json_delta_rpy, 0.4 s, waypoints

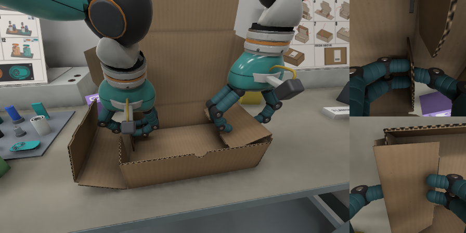R 447 -133 63, 4 2 -100, -18 98 1, 48, tips 0 -34 130, 12 30 131, -12 31 131. L 460 94 40, 30 15 -94, -19 98 9, 0, tips 0 12 129, 12 -5 130, -12 -3 129. Base. Head 0 33. Camera 197 0 251, 84 0 -55, 0 -100 0

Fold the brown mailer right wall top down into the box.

{"right": {"position": {"x": -0.1, "y": 8.2, "z": -2.6}, "rotation": {"roll": -3.3, "pitch": -0.9, "yaw": -0.1}, "grip": 0.27, "thumb": {"thumb_x": 0.0, "thumb_y": 5.4, "thumb_z": -1.4}, "index": {"index_x": 0.0, "index_y": -0.3, "index_z": -0.4}, "middle": {"middle_x": 0.0, "middle_y": -0.8, "middle_z": -0.8}}, "left": {"position": {"x": -0.8, "y": -1.0, "z": -4.3}, "rotation": {"roll": 0.3, "pitch": 0.3, "yaw": -0.4}, "thumb": {"thumb_x": 0.0, "thumb_y": -18.0, "thumb_z": -11.6}, "index": {"index_x": 0.0, "index_y": 14.8, "index_z": -9.7}, "middle": {"middle_x": 0.0, "middle_y": 13.0, "middle_z": -10.0}}, "base": {"forward": -0.1, "left": 0.0, "turn_left": 0.0}}
